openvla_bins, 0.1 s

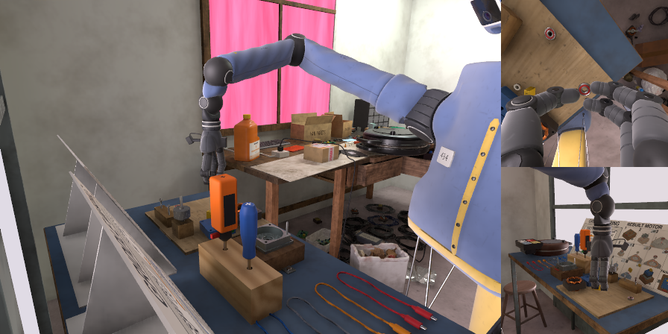R -126 51 1053, -1 96 26, 21 -26 94, 10, tips 0 -19 158, 15 18 160, -15 9 159. Base. Camera 401, 0 -97 -26

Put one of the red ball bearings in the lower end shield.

134 121 113 128 128 128 11 128 128 128 128 128 128 128 128 128 128 128 128
